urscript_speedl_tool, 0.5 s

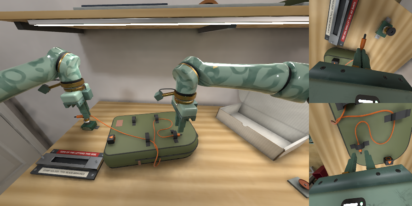R 98 294 297, 0 100 0, -14 0 99, 24. L -289 275 346, 0 100 -1, -14 0 99, 2. Base. Head 0 32. Camera 1255, 0 53 85, 100 0 0

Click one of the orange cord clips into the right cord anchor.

speedl(in_tool([-0.017, -0.002, 0.045, 0.00, 0.00, 0.00]), a=5) # right
rq_move(198) # right
speedl(in_tool([0.000, 0.000, 0.000, 0.00, 0.00, 0.00]), a=5) # left
rq_move(255) # left
set_base([0.000, 0.000, 0.000])
set_head([0.00, 0.00])
